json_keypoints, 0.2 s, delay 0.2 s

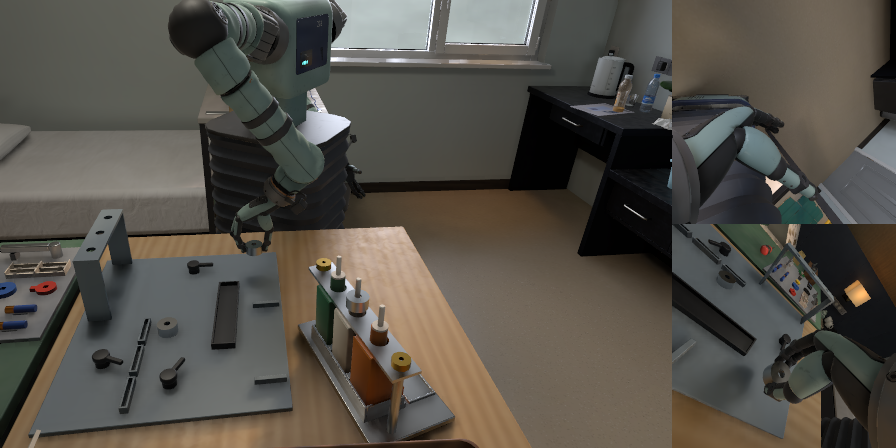R 175 -482 958, 1 0 -100, -92 -39 0, 27, tips 13 18 105, 20 57 106, 5 58 105. L 145 240 811, 82 -57 -10, -7 -27 96, 81, tips 13 10 103, 18 -89 104, 3 -90 105. Base. Camera 641 -1196 1469, -33 82 -47, 92 40 4
{"right": {"points": [174.4, -481.3, 1078.0, 196.7, -472.3, 958.1, 153.5, -490.7, 957.9], "thumb": [12.8, 18.1, 104.6], "index": [19.7, 57.4, 105.5], "middle": [5.1, 57.9, 105.4]}, "left": {"points": [47.1, 308.1, 823.0, 141.7, 226.6, 859.7, 148.7, 253.3, 763.0], "thumb": [12.7, 10.3, 103.3], "index": [17.8, -89.0, 104.3], "middle": [3.5, -89.5, 105.2]}, "base": [0.0, 0.0, 0.000]}

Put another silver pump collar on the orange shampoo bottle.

{"right": {"points": [175.1, -481.8, 1082.7, 189.8, -475.9, 962.7, 160.7, -488.3, 962.7], "thumb": [13.8, 32.1, 101.5], "index": [18.8, 50.3, 103.5], "middle": [5.3, 50.9, 103.4]}, "left": {"points": [47.4, 308.0, 822.9, 142.0, 226.6, 859.7, 149.1, 253.3, 762.9]}}
